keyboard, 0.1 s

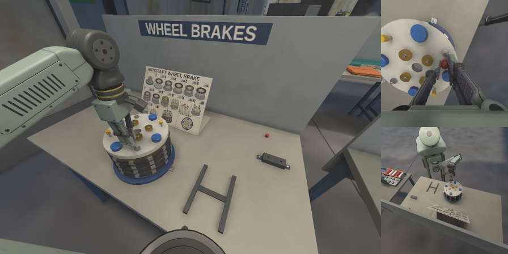R -193 302 308, 0 100 0, -21 0 -98, 16. Base. Head -8 40. Camera 510, 0 64 77, 100 0 0

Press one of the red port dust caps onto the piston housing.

> d2 f1 s1 x10
